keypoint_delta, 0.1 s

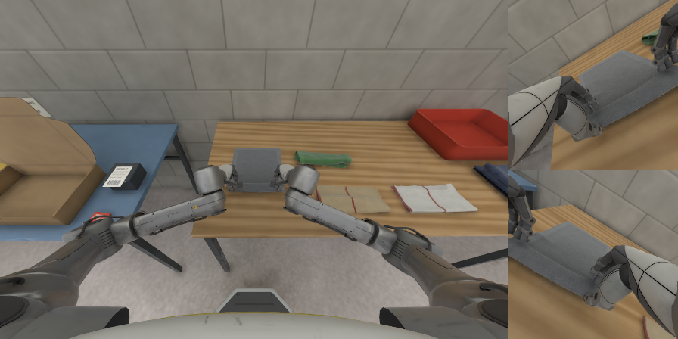R 101 590 431, -14 99 7, -2 -7 100, 28, tips 15 29 134, 25 73 136, 7 73 135, -11 73 132. L -88 591 432, 14 99 7, -3 7 -100, 28, tips 15 -29 134, 25 -73 135, 7 -73 135, -11 -73 131. Base. Head 0 49. Camera 644, 0 75 66, 100 0 0

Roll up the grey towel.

R499500499500500496500500505t500499500 L500500500500500495500499504t500500500i500500500m500500499r500500500 B500500500
